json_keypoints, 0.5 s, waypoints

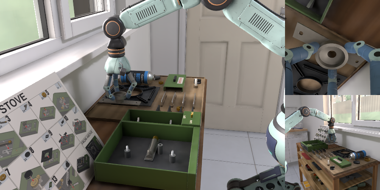R 597 68 114, 0 -1 -100, 100 1 0, 51, tips 0 -34 146, 28 16 146, -31 18 146. Base. Camera 267 1000 497, 23 -90 -37, -97 -24 -3
{"arm": {"points": [596.0, 69.6, 234.1, 560.9, 68.2, 114.0, 632.2, 68.7, 114.3], "thumb": [0.0, -33.8, 146.0], "index": [27.6, 16.2, 146.0], "middle": [-30.5, 17.5, 146.4]}, "base": [0.0, 0.0, 0.000]}

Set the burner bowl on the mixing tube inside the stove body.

{"arm": {"points": [490.2, 223.0, 237.8, 462.0, 222.0, 117.8, 518.5, 222.4, 117.9], "thumb": [0.0, -12.4, 138.4], "index": [1.9, 1.2, 134.0], "middle": [-3.3, 0.8, 133.4]}, "base": [-0.2, 0.0, 0.000]}
